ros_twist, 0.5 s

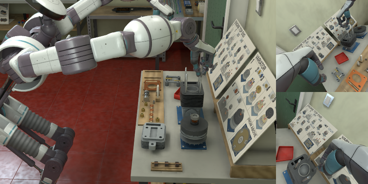R 879 -176 241, 1 0 -100, 91 42 1, 0, tips 21 46 153, 24 72 155, 9 56 78. L 718 226 286, 0 1 -100, -94 34 0, 8, tips 21 -38 153, 23 -78 155, 8 -54 93. Base. Camera 686 -1513 896, -5 87 -49, 100 5 -1

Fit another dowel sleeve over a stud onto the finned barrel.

right_twist: {linear: {x: 0.003, y: -0.004, z: -0.066}, angular: {x: 0.43, y: 0.22, z: -0.01}}
right_gripper: {position: 0.000}
right_thumb: {thumb_x: 0.000, thumb_y: 0.000, thumb_z: 0.000}
right_index: {index_x: 0.000, index_y: 0.000, index_z: 0.000}
right_middle: {middle_x: 0.000, middle_y: 0.000, middle_z: 0.000}
left_twist: {linear: {x: 0.000, y: 0.000, z: 0.000}, angular: {x: 0.00, y: 0.00, z: 0.00}}
left_gripper: {position: 0.008}
left_thumb: {thumb_x: 0.000, thumb_y: 0.000, thumb_z: 0.000}
left_index: {index_x: 0.000, index_y: 0.000, index_z: 0.000}
left_middle: {middle_x: 0.000, middle_y: 0.000, middle_z: 0.000}
cmd_vel: {linear: {x: 0.000, y: 0.000}, angular: {z: 0.000}}
